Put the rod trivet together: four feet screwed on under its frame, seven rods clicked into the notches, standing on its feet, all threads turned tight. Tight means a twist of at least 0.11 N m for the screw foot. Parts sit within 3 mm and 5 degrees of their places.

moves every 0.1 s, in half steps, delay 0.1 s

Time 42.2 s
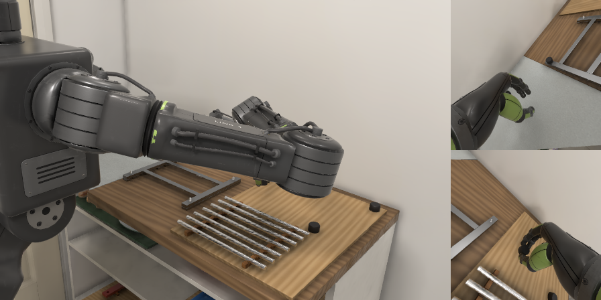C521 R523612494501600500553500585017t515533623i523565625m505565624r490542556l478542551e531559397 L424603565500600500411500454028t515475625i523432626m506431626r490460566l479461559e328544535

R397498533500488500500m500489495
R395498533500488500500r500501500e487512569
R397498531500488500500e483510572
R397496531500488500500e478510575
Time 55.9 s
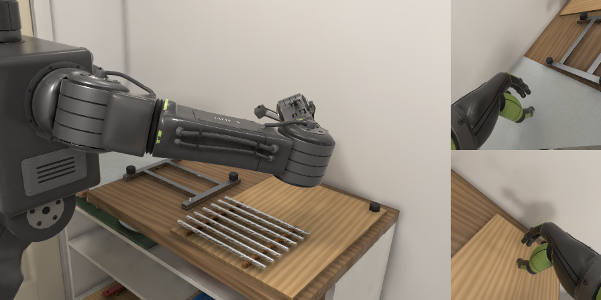C521 R555612502500600499564500577036t515521625i524572625m506573625r490540566l478540559e531560407 L424603565501600500411500454028t515475625i524432626m506431626r490460566l479461559e328544534

R593498465500510500500
R593498465500508500500
R593498467500508498500
R593500467500510498500
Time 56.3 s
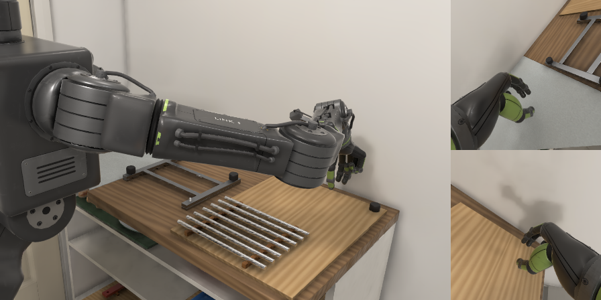C521 R576612495500600499568501573036t515521625i524572625m506573625r490540566l479539560e531559405 L424603564500600500411500454028t515475625i523432626m506431626r490460566l479461559e328544535

R591498468500510500500
R576498471500508500500
R558498478
R534498487500504498500
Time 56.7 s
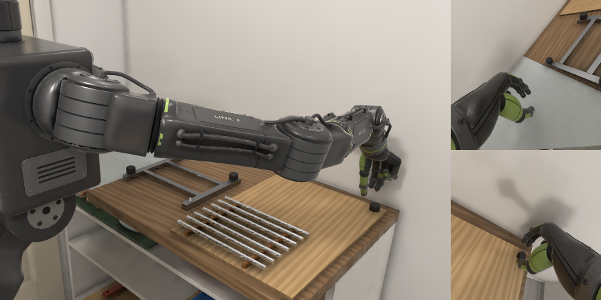C521 R593613488499600499573501569034t515521625i524572625m507569625r490540566l479539560e530559411 L424603564500600500411500454028t515475625i524432626m506431626r490460566l479461559e328544535

hold
Rm499508501
Rm499510501
R504500501500500500500m499512501
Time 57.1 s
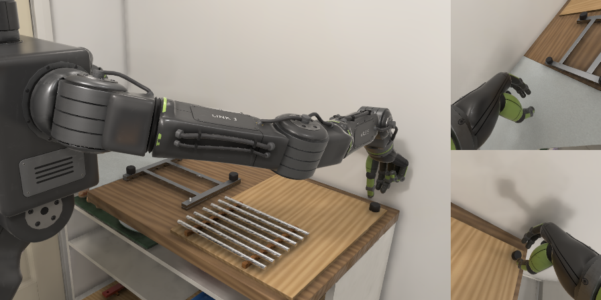C521 R596613487500600499573500568032t515521625i524572625m507565625r490540566l479539560e529559413 L424603564501600500411500454028t515475625i524432626m506431626r490460566l479461559e328544535

R506514499m499513501
R507528495m499514501
R505540495m499515501
R504540499499500504500m499513500e495508513
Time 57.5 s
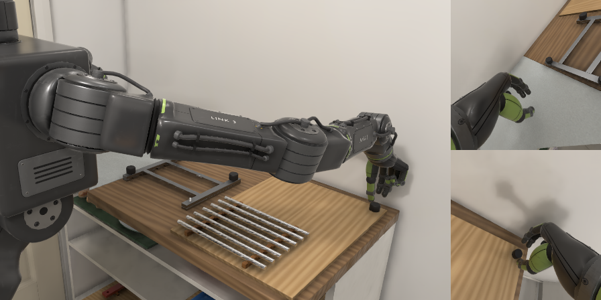C521 R596616486502600500573499568035t515521625i524572625m506570625r490540566l479539560e529560412 L423603564501600500411501454028t515475625i524432626m506431626r490460566l479461559e328544535

R502536502m500512500
R501526504
R501518506
hold
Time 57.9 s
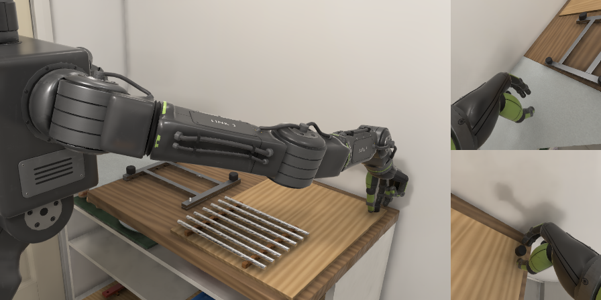C521 R597622485502600501574498567036t515521625i524572625m505573625r490540566l479539560e529563412 L424603564501600500411501454028t515475625i524432626m506431626r490460566l479461559e328544535

Rm501510501
hold
Rt500506500i500495500m501500501
R498502510i500491500m501490500
R498500510t500506500i500496501m501492500
Rt500505500i500496500m500494499
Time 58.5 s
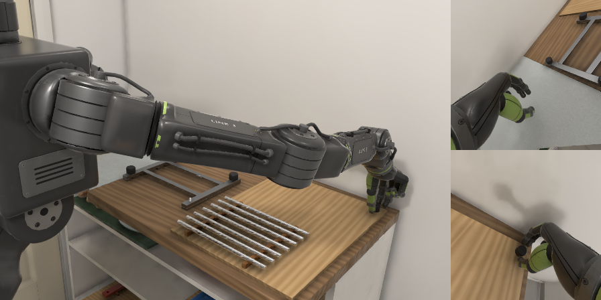C521 R597622485502600501574498567028t515525625i524567625m506570626r490540566l479539560e529563413 L424603564501600500411500454028t515475625i524432626m506431626r490460566l479461559e328544535

Rt501506499i499497499m500498499
Rt502519494i499489497m500493497r500500497l500500498
R494492499t503529489i498485495m499488494
R497472497t503525490m499489495r500500497l501500497
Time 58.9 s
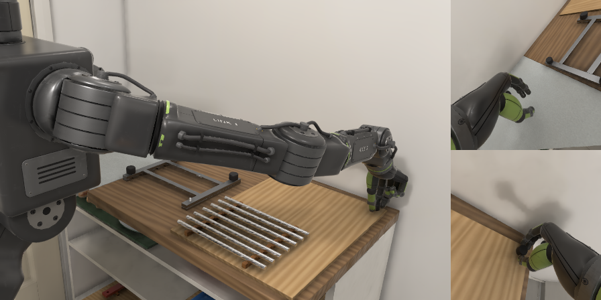C521 R597622487500600500573500568018t515530624i524565625m506562624r490540566l479539559e529562414 L424603565500600500411500454028t515475625i524432626m506431626r490460566l479461559e328544535

R492450498t503521493m500491497r500500497
R467446499500498500500t503518494i497486496m500492497r500500497l501501497
R437456497500494500500t503516495i498488497m500493498r500500497
R411474495500492500500t502514496i498490497m500495498r500500497l500500498
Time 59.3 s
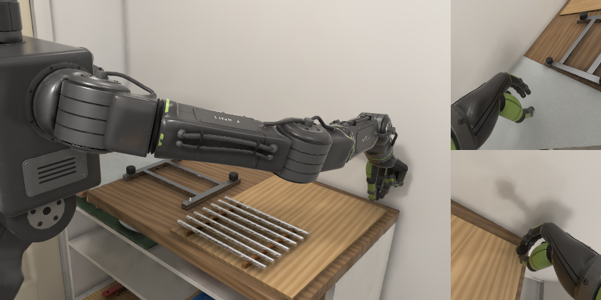C521 R594614487500600500573500568016t515532624i524565625m506560624r490540562l479539556e530559409 L424603565500600500411500454028t515475625i524432626m506431626r490460566l479461559e328544534

R396492496500490502500t501511497i499491498m500497499l500500498
R390500497500490502500t501508498i499493498m500498499r500501497l500500498e502496451
R390500497500490502500t501506498i499494498m500499499l500501498
R390500499500490502500t501505499m500499500
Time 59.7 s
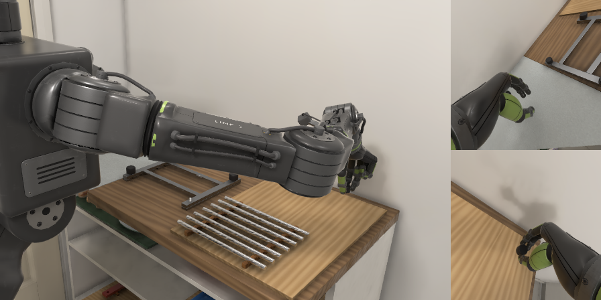C521 R574611486501600500568500573017t515531624i525565626m506560625r491540559l479540553e532558396 L424603564500600500411500454028t515475625i524432626m506431626r490460566l479461559e328544534

R390502497500490502500i499495499r499502499l500501499
R390498497500490502500t501509498i498493499
R390498497500490502500t502511497i498493498m500497499
R392498497500490502500i499492498l500501500
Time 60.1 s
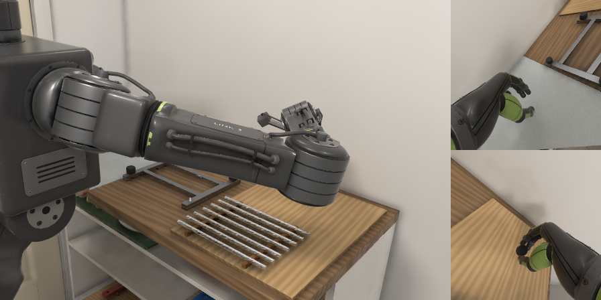C521 R550611486501600500563500578018t515530624i524564626m506561625r490542557l478541551e531559389 L424603564500600500411500454028t515475625i523432626m506431626r490460566l479461559e328543535

R392500497500490502500t501509498i499493498e501500506
R392500499500490500500t501508498m500498499
R392498497500490500500t501507498
R392498497500490502500t501507499i499494499m500499500
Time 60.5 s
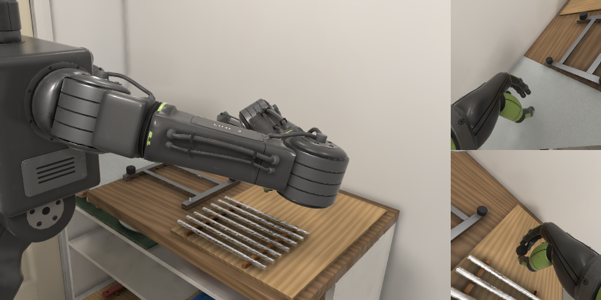C521 R527611486501600500557499582017t515530624i524564626m506560625r490543557l478542551e531560390 L424603564500600500411500454028t515475625i524432626m506431626r490460566l479461559e328544535

R392498497500490502500l501499501
R392500497500490500500i499494498r500500501
R392500497500490500500t501506498i499494498
R394498498500490502500t501504499i499495499m501499500r500499502l500499501
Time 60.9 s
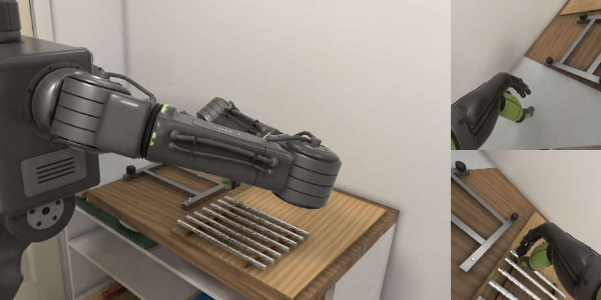C521 R504611485501600501551499586018t514529625i524564626m506561625r490543557l479541552e530564397 L424603565500600500411500454028t515475625i524432626m506431626r490460566l479461559e328544535

R400500497500492502500i499496499m501500500r500499502l500499502e489516563
R429516497500494500500t501503499r500499503l500499503e488518548
R462528498498496500500r500499503e489524524
R484524497i500497499l501500502e492518509
